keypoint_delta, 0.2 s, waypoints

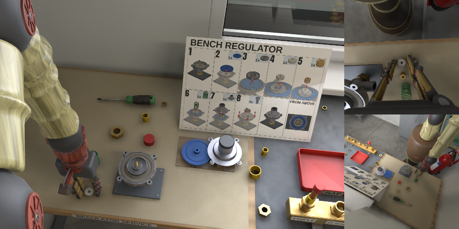R -232 929 451, 0 100 1, -99 0 12, 36. Camera 950, 0 79 61, 100 -1 0

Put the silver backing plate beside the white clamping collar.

R500472500500499501500499501
